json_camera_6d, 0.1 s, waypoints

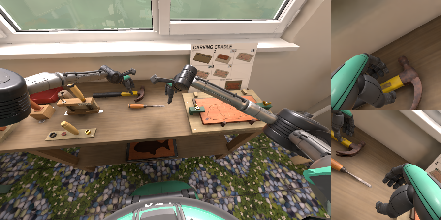R 16 -65 569, -14 62 77, -10 -78 61, 46, tips 15 17 124, 21 77 125, 4 78 125, -12 78 122, -28 80 110. L -216 -132 716, 18 60 78, 10 78 -62, 45, tips 15 -17 124, 21 -77 125, 4 -78 125, -13 -78 121, -28 -80 109. Base. Head -6 44. Camera 511, 1 -62 -79
{"right": {"position": [0.016, -0.065, 0.569], "rotation": [-0.986, -0.005, -0.170, -0.102, -0.784, 0.612], "gripper": 0.046, "thumb": [0.015, 0.017, 0.124], "index": [0.021, 0.077, 0.125], "middle": [0.004, 0.078, 0.125], "ring": [-0.012, 0.078, 0.122], "little": [-0.028, 0.080, 0.110]}, "left": {"position": [-0.216, -0.132, 0.716], "rotation": [0.978, -0.194, -0.078, 0.104, 0.776, -0.622], "gripper": 0.045, "thumb": [0.015, -0.017, 0.124], "index": [0.021, -0.077, 0.125], "middle": [0.004, -0.078, 0.125], "ring": [-0.013, -0.078, 0.121], "little": [-0.028, -0.080, 0.109]}, "base": [0.000, 0.000, 0.000], "head": [-0.106, 0.767]}

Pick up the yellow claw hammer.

{"right": {"position": [0.016, -0.065, 0.570], "rotation": [-0.985, -0.005, -0.170, -0.101, -0.784, 0.613], "gripper": 0.046, "thumb": [0.015, 0.017, 0.124], "index": [0.021, 0.078, 0.125], "middle": [0.004, 0.078, 0.125], "ring": [-0.012, 0.078, 0.122], "little": [-0.028, 0.080, 0.110]}, "left": {"position": [-0.217, -0.120, 0.736], "rotation": [0.978, -0.194, -0.078, 0.104, 0.776, -0.622], "gripper": 0.046, "thumb": [0.016, -0.016, 0.124], "index": [0.021, -0.077, 0.125], "middle": [0.004, -0.078, 0.125], "ring": [-0.013, -0.078, 0.121], "little": [-0.028, -0.080, 0.109]}, "base": [0.000, 0.000, 0.000], "head": [-0.106, 0.767]}
